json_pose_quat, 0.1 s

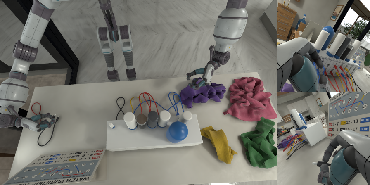R 608 -391 73, -46 73 -51, 78 60 16, 0, tips 26 46 133, 29 74 136, 9 55 78. L 480 473 190, 8 -90 -43, -98 0 -18, 12, tips 25 -36 133, 26 -81 135, 9 -54 93. Base. Camera 897 194 970, -43 -2 -90, 6 100 -5
{"right": {"position": [0.608, -0.391, 0.073], "rotation": [0.410, -0.346, -0.796, -0.281], "gripper": 0.000, "thumb": [0.026, 0.046, 0.133], "index": [0.029, 0.074, 0.136], "middle": [0.009, 0.055, 0.078]}, "left": {"position": [0.480, 0.473, 0.190], "rotation": [0.320, 0.565, -0.630, 0.426], "gripper": 0.012, "thumb": [0.025, -0.036, 0.133], "index": [0.026, -0.081, 0.135], "middle": [0.009, -0.054, 0.093]}, "base": [0.000, 0.000, 0.000]}

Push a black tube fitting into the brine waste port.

{"right": {"position": [0.613, -0.378, 0.074], "rotation": [0.409, -0.382, -0.764, -0.320], "thumb": [0.028, 0.066, 0.121], "index": [0.031, 0.054, 0.123]}, "left": {"position": [0.479, 0.473, 0.189], "index": [0.025, -0.081, 0.135]}}
